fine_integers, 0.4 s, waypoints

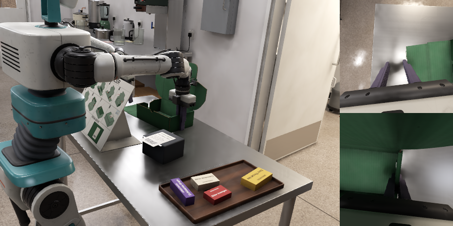R 600 -107 15, 5 1 -100, -2 -100 -1, 10. L 602 322 28, 23 2 -97, 8 -100 0, 46. Base. Camera -368 -1053 573, 65 68 -34, 74 -67 7
60043,-10672,1504,-31304,283,-719,977,60232,32182,2817,-31089,-1169,-3710,4562,0,0,0

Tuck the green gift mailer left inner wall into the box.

60058,-10792,110,-31353,485,-810,25,59144,32132,2688,-30838,-1322,-3686,4562,11,-2,3
